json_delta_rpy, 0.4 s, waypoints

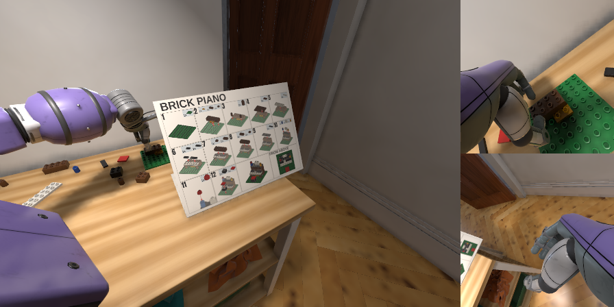R 508 -315 271, -14 81 -56, 86 -19 -48, 37, tips 15 21 124, 24 73 125, 6 72 125, -10 40 66. L 478 621 43, 2 1 -100, -51 -86 -2, 17, tips 17 -24 107, 17 -71 108, 7 -43 71, -10 -40 65. Base. Head 35 35. Camera 201 50 398, 67 47 -57, 57 -82 0

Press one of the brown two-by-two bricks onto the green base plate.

{"right": {"position": {"x": -0.1, "y": 0.1, "z": -0.3}, "thumb": {"thumb_x": -0.1, "thumb_y": -0.5, "thumb_z": -0.1}, "index": {"index_x": 0.5, "index_y": -0.7, "index_z": 0.4}, "middle": {"middle_x": 0.5, "middle_y": 0.0, "middle_z": -0.1}, "ring": {"ring_x": 0.0, "ring_y": 0.0, "ring_z": 0.1}}, "left": {"position": {"x": -34.9, "y": -29.3, "z": 6.7}, "rotation": {"roll": -0.4, "pitch": 0.7, "yaw": -26.1}, "grip": 0.21, "thumb": {"thumb_x": 0.1, "thumb_y": 1.7, "thumb_z": -1.4}, "index": {"index_x": -0.4, "index_y": -1.0, "index_z": 0.1}, "middle": {"middle_x": 0.0, "middle_y": -0.3, "middle_z": 2.6}, "ring": {"ring_x": 0.0, "ring_y": -0.8, "ring_z": 1.1}}, "base": {"forward": 0.0, "left": -0.1, "turn_left": 0.0}, "head": {"pan": -0.1, "tilt": 0.0}}
